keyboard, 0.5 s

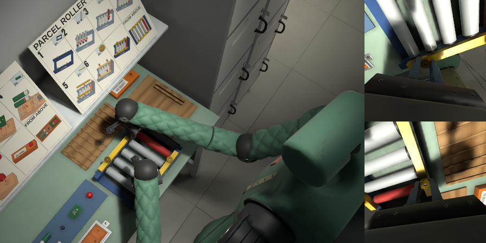R -131 1660 724, 1 100 1, -76 0 65, 23. L -52 1662 485, 0 100 0, 94 0 33, 23. Base. Camera 1742, 5 90 42, 100 -5 0

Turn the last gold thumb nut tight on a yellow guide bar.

R> f1 q11 z15 L> f1 q11 z15
